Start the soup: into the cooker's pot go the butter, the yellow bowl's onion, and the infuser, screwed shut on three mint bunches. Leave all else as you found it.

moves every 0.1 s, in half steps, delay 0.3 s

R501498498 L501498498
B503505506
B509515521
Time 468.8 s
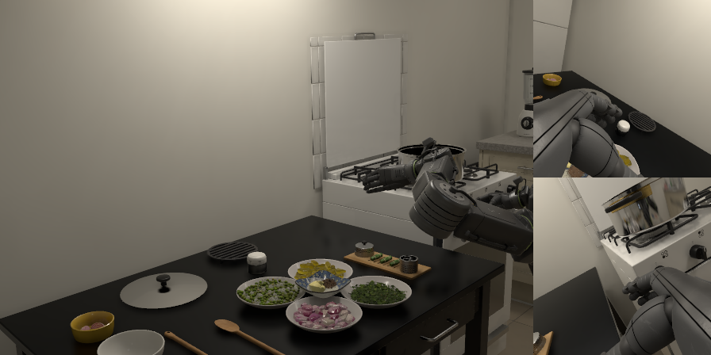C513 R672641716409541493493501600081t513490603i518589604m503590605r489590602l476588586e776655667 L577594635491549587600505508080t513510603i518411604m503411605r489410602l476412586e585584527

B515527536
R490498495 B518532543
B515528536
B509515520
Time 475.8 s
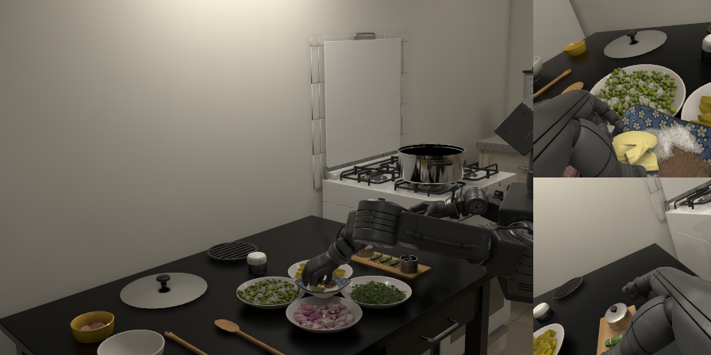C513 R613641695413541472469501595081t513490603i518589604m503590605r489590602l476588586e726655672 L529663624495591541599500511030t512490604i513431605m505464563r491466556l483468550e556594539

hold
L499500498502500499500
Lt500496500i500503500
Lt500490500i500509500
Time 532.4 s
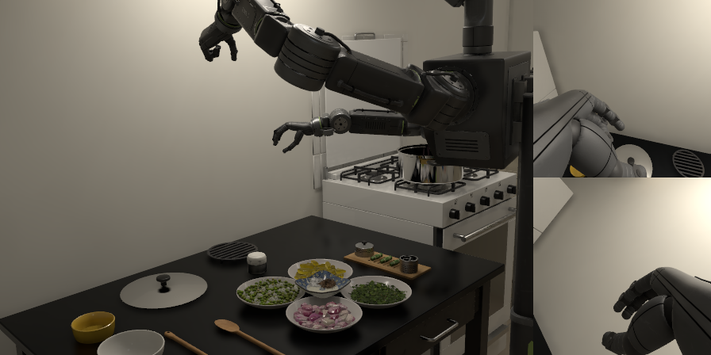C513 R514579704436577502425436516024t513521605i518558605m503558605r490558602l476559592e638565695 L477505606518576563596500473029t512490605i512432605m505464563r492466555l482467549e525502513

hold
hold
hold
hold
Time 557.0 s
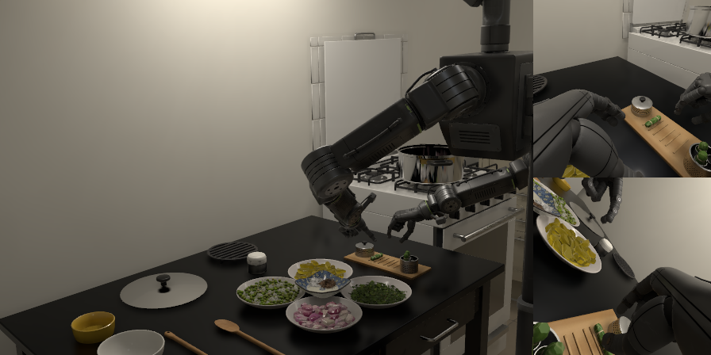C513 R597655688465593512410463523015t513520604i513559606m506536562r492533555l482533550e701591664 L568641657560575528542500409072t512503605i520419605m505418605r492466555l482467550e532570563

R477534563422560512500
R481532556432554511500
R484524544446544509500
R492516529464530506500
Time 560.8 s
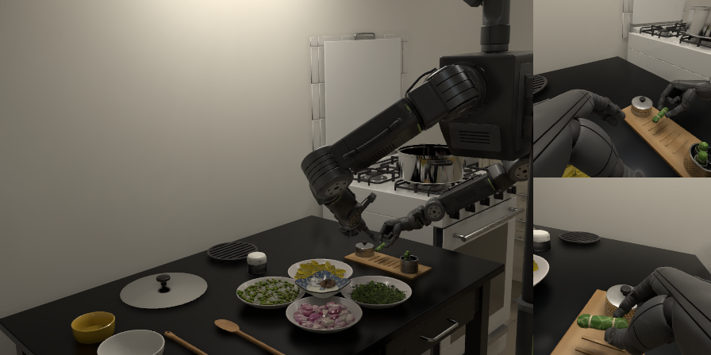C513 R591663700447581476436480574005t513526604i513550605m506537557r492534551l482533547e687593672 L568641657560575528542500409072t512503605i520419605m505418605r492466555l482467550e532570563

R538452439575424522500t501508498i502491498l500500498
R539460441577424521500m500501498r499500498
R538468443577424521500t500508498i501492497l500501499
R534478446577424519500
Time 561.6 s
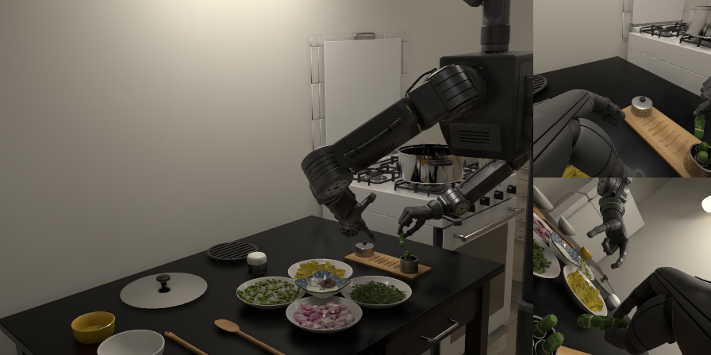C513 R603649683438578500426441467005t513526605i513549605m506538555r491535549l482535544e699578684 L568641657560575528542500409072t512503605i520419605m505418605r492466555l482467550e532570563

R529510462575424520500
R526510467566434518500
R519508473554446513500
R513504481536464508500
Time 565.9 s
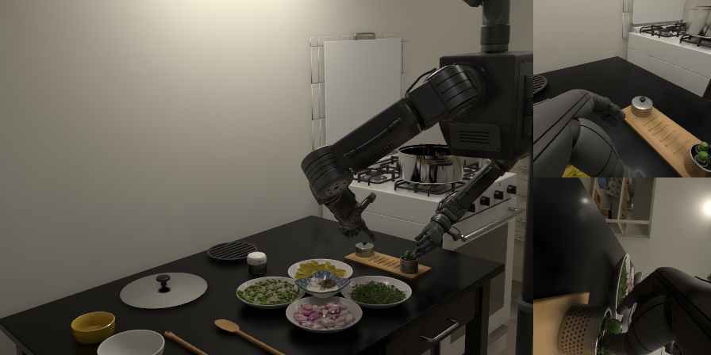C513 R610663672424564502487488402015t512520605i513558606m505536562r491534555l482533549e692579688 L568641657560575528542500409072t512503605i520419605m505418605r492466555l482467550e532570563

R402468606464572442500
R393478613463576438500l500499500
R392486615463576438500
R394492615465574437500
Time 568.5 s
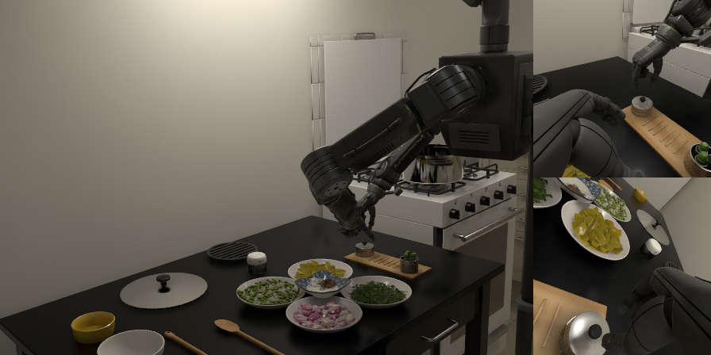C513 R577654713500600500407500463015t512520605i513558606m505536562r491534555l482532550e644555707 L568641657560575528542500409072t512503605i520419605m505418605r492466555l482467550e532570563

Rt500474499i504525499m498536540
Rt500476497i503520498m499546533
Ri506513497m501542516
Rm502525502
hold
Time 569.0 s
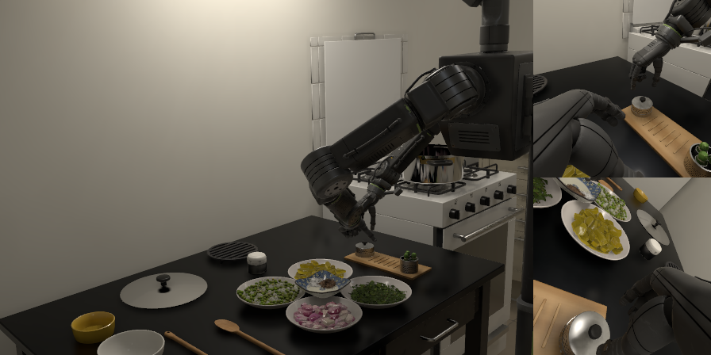C513 R577654713500600500407500463044t512505606i514576607m504545590r491534555l482532550e644555706 L568641657560575528542500409072t512503605i520419605m505418605r492466555l482467550e532570563

hold
Rm500502500
R501504498t500506501i500497500m500496500 L506502498
R503526497500498500500i500496500m500494500 L521518506503498495500
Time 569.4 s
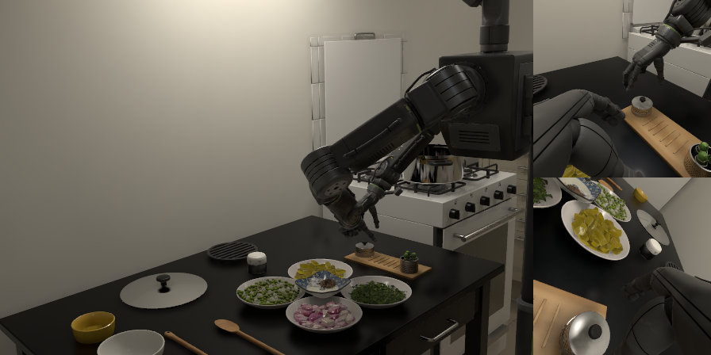C513 R577654713500600500407500463081t512490603i519587605m505588605r491534555l482532550e644555707 L568641657560575528542500409072t512503605i520419605m505418605r492466555l482467550e532570563

R503552495500496500500t500505501i500497500 L544538514507498488500
R505568494t500506501i500503499m500499500 L572564525511496480500
R505570496500496500500t500509502i500502500m500498501r500500498l500501498 L593582533513494473500
R505560496t500500501i501504498m500499500r500500501l501500500 L609596537514494471500
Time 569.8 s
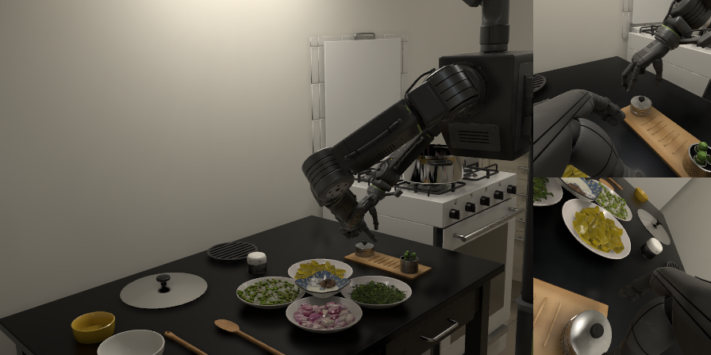C513 R577657713500600500407500463076t512495604i519581607m505585605r491534555l482532550e644557706 L570642658561574528542500409072t512503605i520419605m505418605r492466555l482467550e533571563

R503548495t500497500i501502499r500500501l500500501 L611598538514494471500
R503528495i501504499 L602594535512494478500
Ri500500499 L589582532508496485500
R501502498 L573568529504496493500
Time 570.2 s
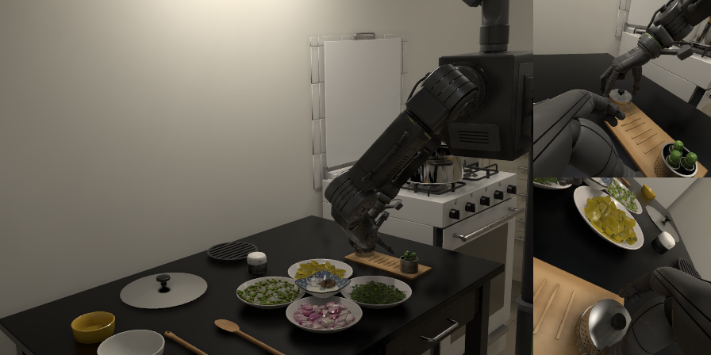C513 R577668713500600499408500460071t512499606i520582606m505583605r491534555l482533549e640568699 L585655664570562535544500410072t512503605i520419605m505418605r492466555l482467550e546586567

Ri500498500 L559554524
L547538519
L536522516
L524510510500500500500
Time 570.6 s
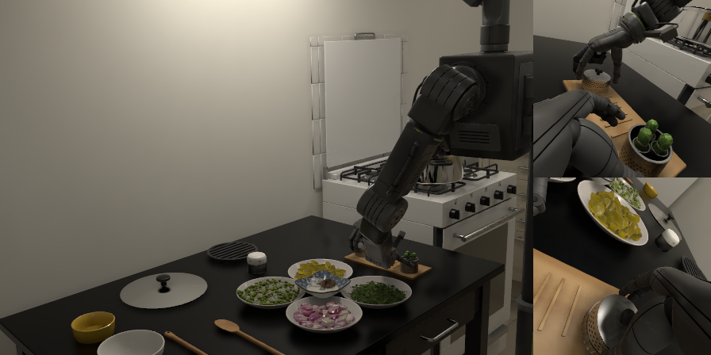C513 R578671713500600499408500460074t512496605i520582605m505583605r491534556l482533550e638572695 L599669670575554539546500411072t512503605i520419605m505418605r492466555l482467550e566596577

hold
hold
hold
hold
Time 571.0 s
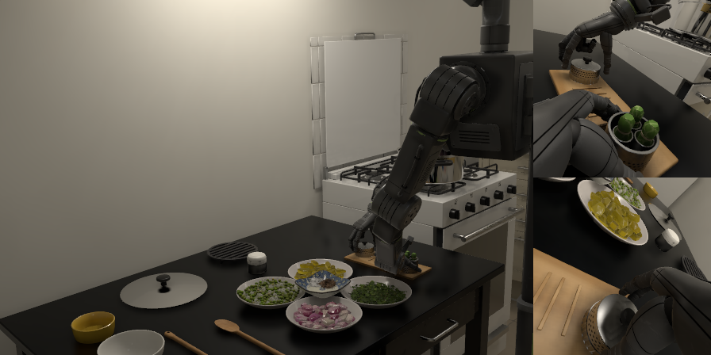C513 R578671713500600500408500460074t512496605i520583606m505583605r491534556l482533550e638572695 L605673673575554539546500411072t512503605i520419605m505418605r492466555l482467550e576597584

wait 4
R501496496t500502500i500498500m500496500 Lt500498500i500503500m500503500
Rt500504500i500496500m500495500 Lt500493500i500508500m500509500
Rm500495501 Lt500490500i500511500m500512500
Rt500503499i500496499m500495500 Lt500491500i500511500m500512500
Rt500503500i500496500m500495500 Lt500491499i500511500m500508500
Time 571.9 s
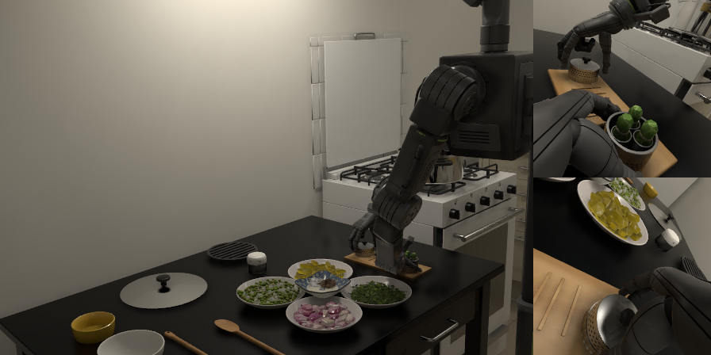C513 R577671713500600500408500460072t512497605i520581606m505581605r491534556l482533550e638572695 L605673673575554539546500411069t512502605i520420606m505420605r492466555l482467550e576597584

Rt500504500i500496500m500495500 Lt500503500i500505500m500497500
Rt500505500i500494500m500495500 Lt501493500i500502500m500503499
Rm500498500 Lt502478498i499507499m500510498r500500498l500500498
Rt500499500i500495500m501500500 Lt503464494i499513498m500517496l501500498
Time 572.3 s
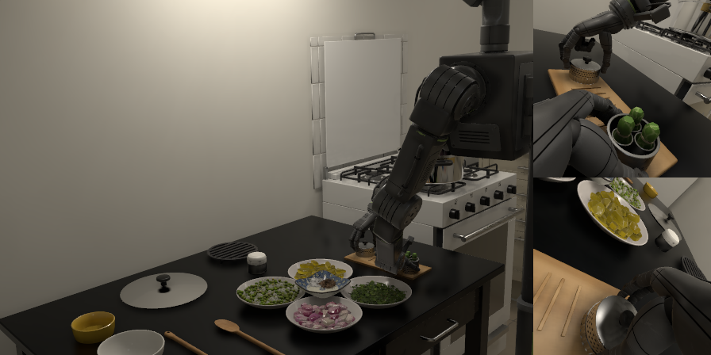C513 R578670713500600500408500460062t512501605i520576605m505575605r491534556l482533550e638572695 L605673673575554539546500411051t512495605i520432606m505430606r492466555l482467550e576597584

Rt500507500i500497500m500496499 Lt502465493i499515498m500516496r500500497
Rt501522499i499491500m500490498r500500498l501500498 Lt502464491i499518496m499519495l501499498
Rt502536495i499486499m499484497 Lt502465491r500500498
R501492498t503537493i498483498m500483496r500500497 Lr500500498l500500498
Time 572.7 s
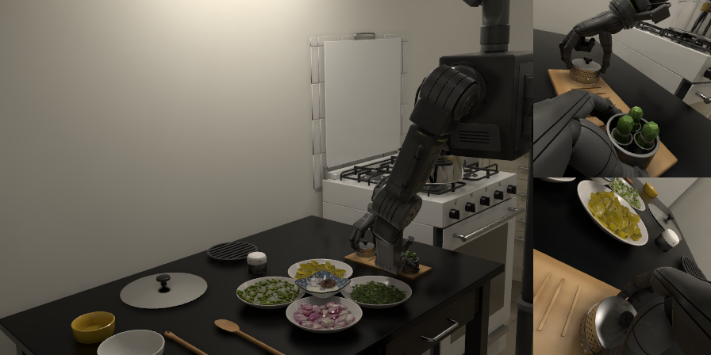C513 R578670713500600500408500460059t512501604i520572605m505574605r491534556l482533550e638572695 L605673673575554539546500411049t513493605i520432605m506431605r492466554l482467548e576597584

R501472496500498500500t503536492i498482497m500481496l501500498 Li498518497r500500498l500500498
R505448490500490500500r500500498
R521432471500466500500r500500498l501500498 Li499517497r500500498l500500498
R536426452500440500500r500500498l500500498
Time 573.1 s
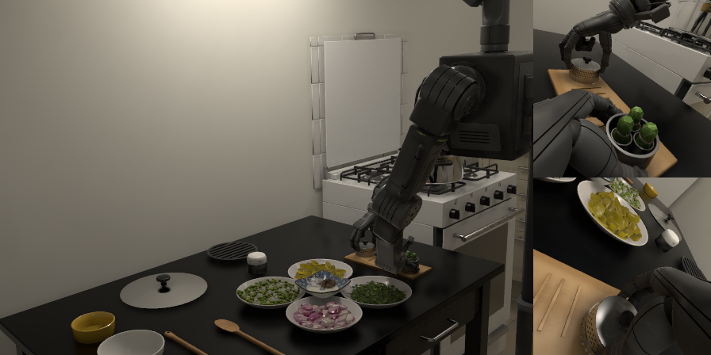C513 R578670713500600500408500460055t513505605i520572605m505573605r491534553l482533548e638572695 L605673673575554539546500411048t513493605i520432605m505431605r492466551l482467546e576597584

R546432436500418500500
R548442430500406500500t502536493i499482498r500500498l500500498 Lr500499498l500499499
R547456432499400498500
R542468438499398498500
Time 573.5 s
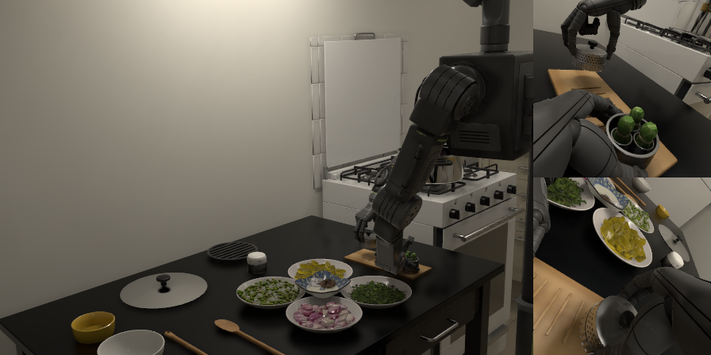C513 R581660708500600500418500442054t513505604i520571605m505572605r492534551l483533546e643562703 L605673673575554539546500411048t513493605i520432605m505431605r492466549l482467544e576597584

R540480444499396498500r500501498l500501499
R537488449499396498500e467506487
R534492453499396498500
R533496455499398498500
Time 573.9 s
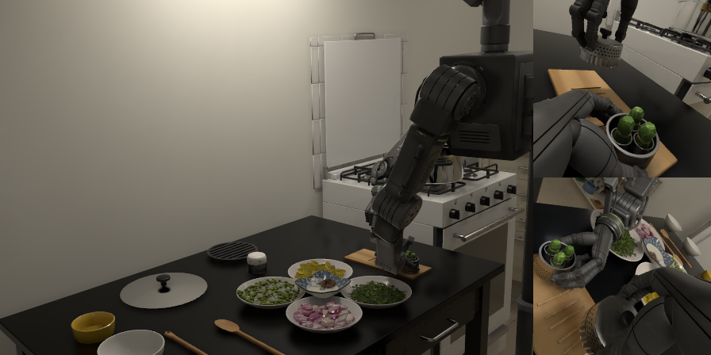C513 R588653698499600501462500408054t513505604i521571605m506572605r492533550l482533545e642554706 L605673673575554539546500411048t513493605i520432605m505431605r492466548l482466543e576597584

R531498456499398498500
R531500456499398498500
R529502456499400498500
R527500459499406498500
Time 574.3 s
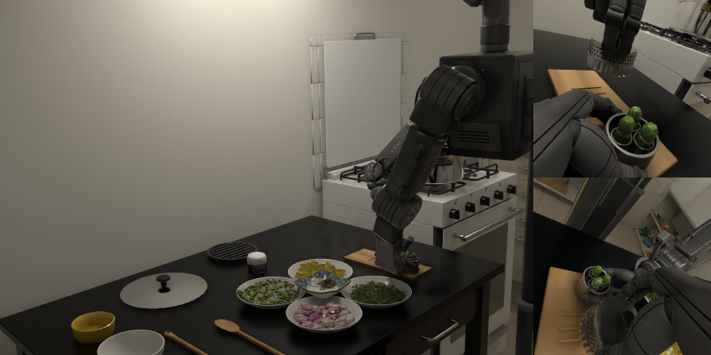C513 R594652690499600500519500402054t513505604i521571605m506572605r492534548l482534544e637554705 L605673673575554539546500411048t513493605i520432605m505431605r492466548l482466543e576597584

R521500467499422498500
R516500477502442499500
R510500485502466499500
hold
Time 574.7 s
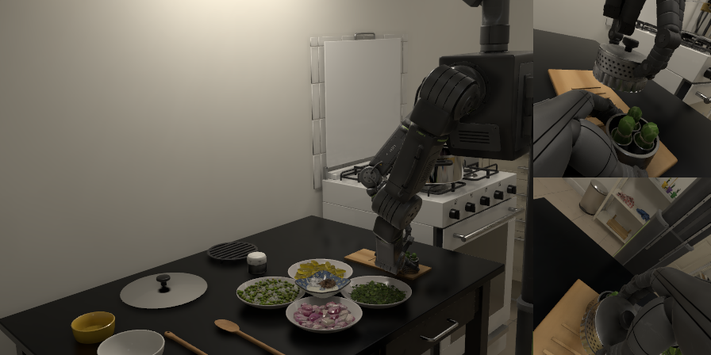C513 R599652684500600500568500427054t513505604i521571605m506572605r492534548l482534544e629553701 L605673673575554539546500411048t513493605i520432605m505431605r492466548l482466543e576597584

hold
hold
R513498480t503535493i497483498m499482496r500501499l500501499
R524502462t503533494i498484498m500483497e517508508
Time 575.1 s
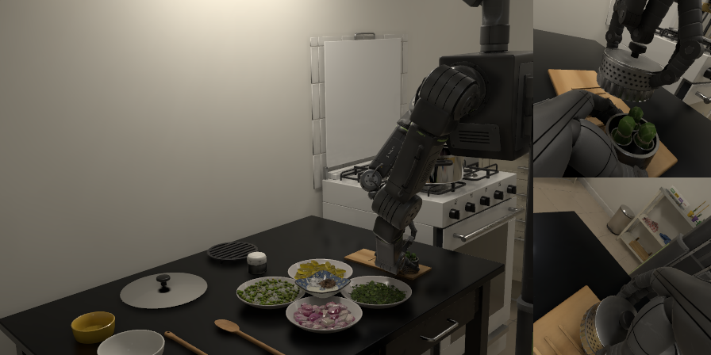C513 R600653682500600500582500442054t513505604i521571605m506572605r492534548l482534544e626552700 L605673673575554539546500411048t513493605i520432605m505431605r492466548l482466543e576597584

R533510449t502531495i498485498m500484497
R533520449t502530495m500485497r500501499e519528501
R522530462t502529496i498486499e517538493
R512538478
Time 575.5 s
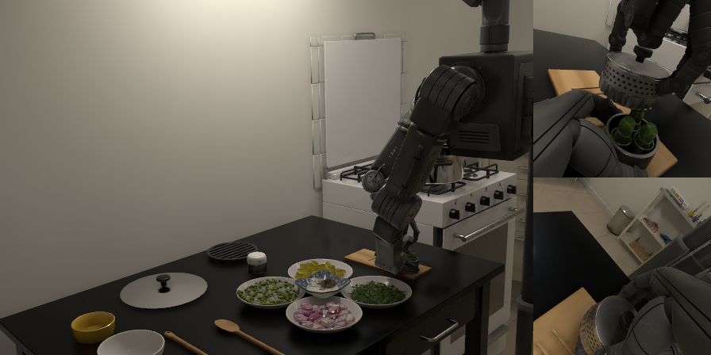C513 R602653678500600500582500442055t513505604i520571605m505572605r492535547l482535543e626552700 L605673673575554539546500411048t513493605i520432605m505431605r492466548l482466543e576597584

R506538492t501528496m500486498
R503532495498504501500
R501520498498518501500
R501508498500538500500
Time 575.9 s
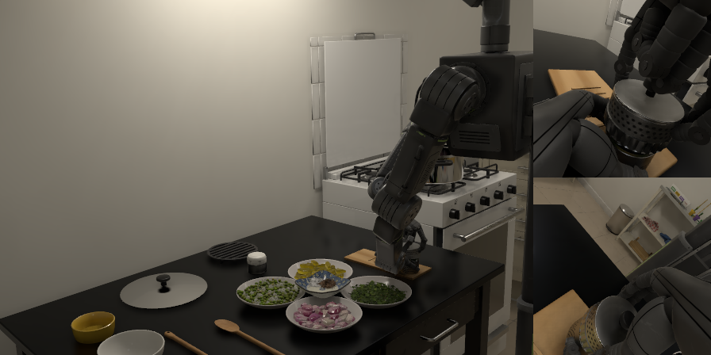C513 R606658673500600500582500442055t513505605i520571605m505572605r492536547l482535543e629557700 L605673673575554539546500411048t513493605i520432605m505431605r492466548l482466543e576597584

R501506498500568500500
R500504500500596500500
R499504498500618500500
R499500498500630500500
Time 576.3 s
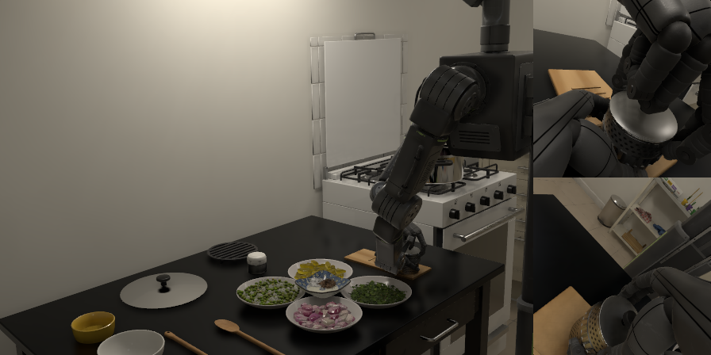C513 R606661672500600500574500432055t511505604i520572605m505573606r492536547l482535543e631561699 L605673673575554539546500411048t512493605i520432605m505431605r492466548l482466543e576597585

R499500498500636500500
R500500500500638500500
R500500500500638500500e587486520
R498500501501638502500
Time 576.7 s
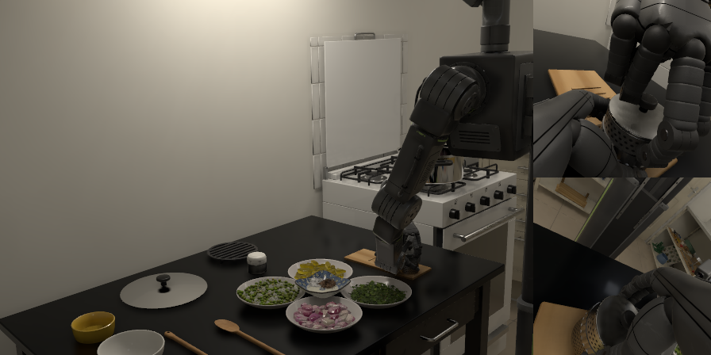C513 R606661672500600500517500401055t512505604i520571605m505573605r492536547l482535543e643562704 L605673673575554539546500411048t512493605i521433605m505431605r492466548l482466543e576597584

R498498501501638502500
R496498501501640502500t504527497e505474511 Lt504465492i497517497m500518495r500499499l500499499
R498498501501640502500e507492504
R501500502502640499500e536528489
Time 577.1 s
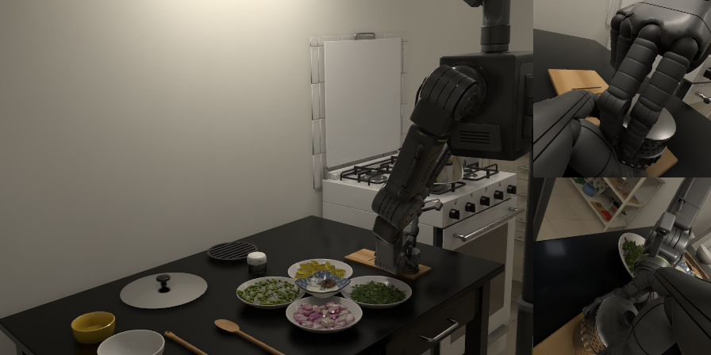C513 R606662672501600500443500418055t510505604i520571605m507573605r492536547l482535543e658560707 L605673673575553539546500411048t512493605i521433605m505431605r492466548l482466543e576597585

R505500503501638498500
R507500504501636498500t503529496i499488499m499488497
R507500504501628498500
R504500501502618499500 Lt502464492r499499500
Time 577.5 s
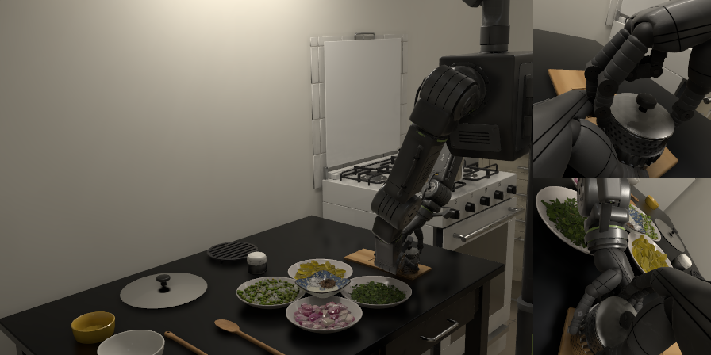C513 R604661672499600499401499484055t512503604i520570605m506571605r492536547l482535543e661558708 L605673673575553539546500411048t513493605i519433605m505432605r492465547l482465542e576597584

R504500499502594499500e491550469
R504500499502568499500
R501498498502538499500t500527497m500486498
R502500499502518499500 Lt500464492
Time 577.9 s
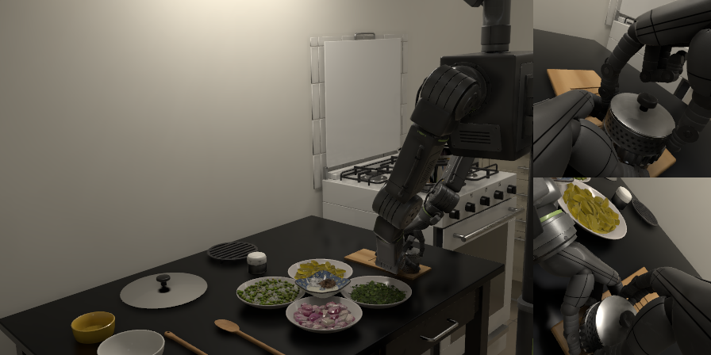C513 R605662673500600499415500553055t514504604i520571605m505572605r492536547l482535543e667568703 L606673673575554539546500411048t514493605i519432605m505432605r492464547l482465542e576597585

R501500498
hold
hold
Rt500521498i499490499m500489498
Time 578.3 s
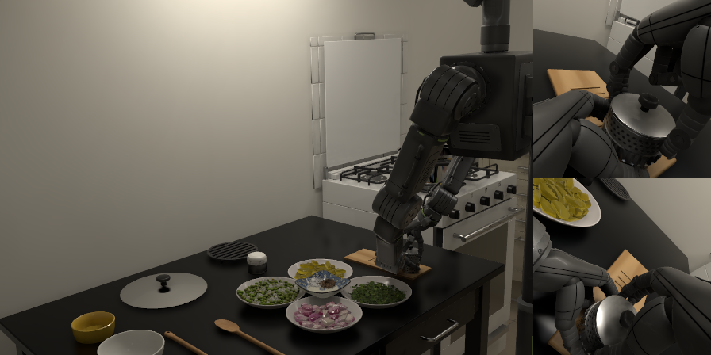C513 R606662673500600500430500571055t513505605i520571605m506572605r492536547l482535543e665573700 L606673673575554539546500411048t513493605i519433605m505432605r491464547l482465542e576597585

Rt500507500i500497500m500496500
Rt500499500i500501500m500501500
Rt500499500i500501500m500501500
Rt500498500i500502500m500502500
Rt499498500i499502500m500502500
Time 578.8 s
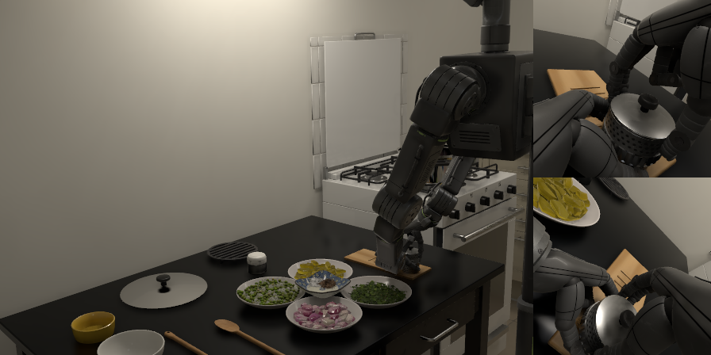C513 R606662673500600500430500572056t514504605i521572605m506573606r492536547l482535543e665573700 L606673673575554539546500411048t513494605i519433605m505432605r491464547l482465542e576597585

Rt499495500i499505500m500505500r500499501l500500501
Rt499497500i499505500r500497503l501498502
Rm499503500r500498505l500498504
Ri500501500l500499503
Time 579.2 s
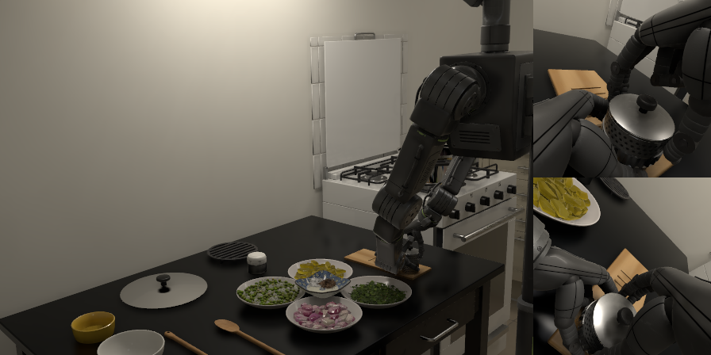C513 R606662673500600500430500571062t514501605i521575605m506576606r492536547l482535543e665573700 L605673673575554539546500411048t512493605i519433605m505432605r491464547l482465542e576597585

R499498498500498500500t500501500l500500502
R499496498500484500500r500500502l501500501
R501492498500464500500l500500501
R501488496500436500500r500500502l500500501
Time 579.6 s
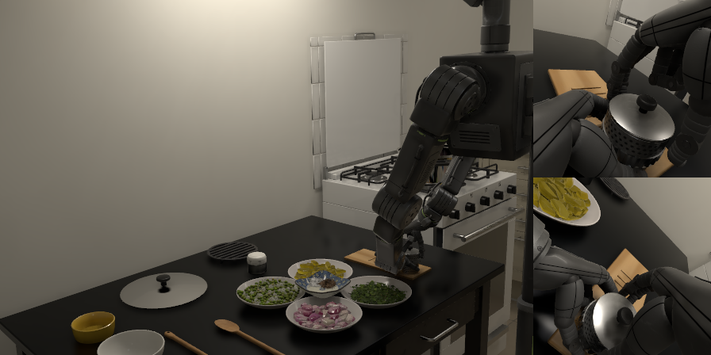C513 R606662673500600500430500571068t513499605i520580605m505579606r492534551l482533546e665573700 L605673673575554539546500411048t512493605i519433605m505432605r491464547l482465542e576597585

R501484496500410500500l500500501e512444534
R501484498500388500500r500500502l500500501e505432538
R501486498500372500500l500500501e502432535
R501490498500362500500l500500501
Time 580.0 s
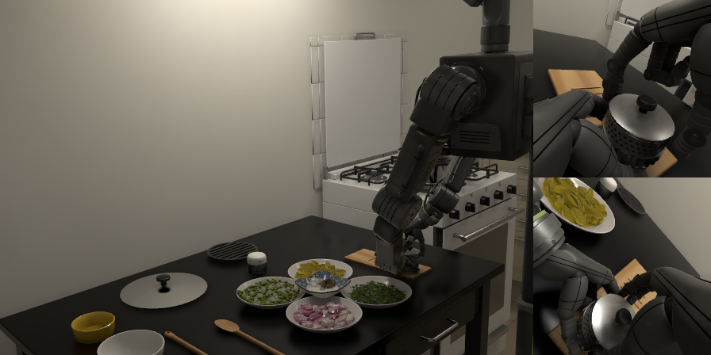C513 R606661673500600500415500553067t513500605i520579605m505579606r492534553l482533548e666570702 L605673673575554539546500411048t512493605i519433605m505432605r491464547l482465542e576597585

R501494498498358501500l501500501
R502496499498358501500l501500501
R502496499500358500500
R500496500499358498500l500500501e410478499
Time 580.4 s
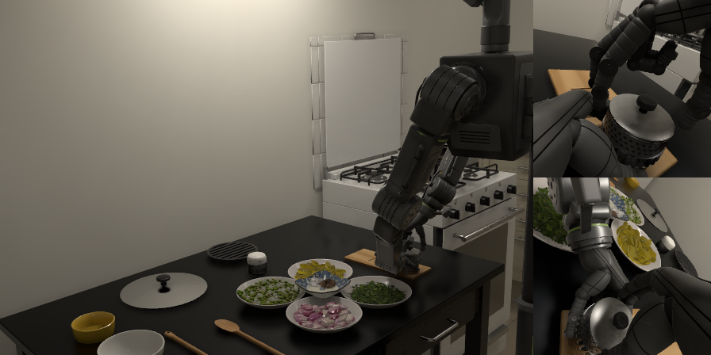C513 R606659673500600501401500484067t513500605i520579605m505579606r492534555l482533549e667560708 L605673673575554539546500411048t512493605i519433605m505432605r491464547l482465542e576597584

R500496500499358498500e422500490
R502498499501358498500e438524481
R504500501501358498500
R504504501503360497500e421532467
